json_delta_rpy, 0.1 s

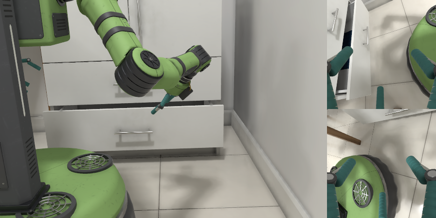R 243 -361 391, 47 59 -65, 63 -75 -22, 92. L 330 78 453, 15 -81 -57, -98 -19 1, 102. Camera -834 -407 668, 96 2 -27, 1 -100 -4

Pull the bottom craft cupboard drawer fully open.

{"right": {"position": {"x": 8.8, "y": 3.0, "z": -2.3}, "rotation": {"roll": -3.2, "pitch": -1.2, "yaw": 1.7}, "grip": 0.86}}
